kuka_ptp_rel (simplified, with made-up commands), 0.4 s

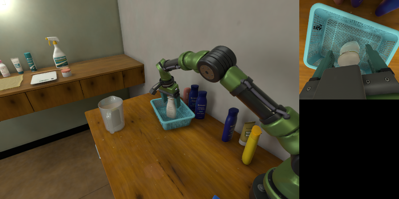R joints -6 50 -33 68 -10 75 52, 519 -173 97, -2 -26 -97, -100 8 0, 76. Camera 105 430 532, 60 -63 -49, -74 -67 -5

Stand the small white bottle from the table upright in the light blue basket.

PTP_REL {A1 -0.43, A2 -4.31, A3 -1.75, A4 -6.63, A5 -6.17, A6 13.35, A7 -5.20}
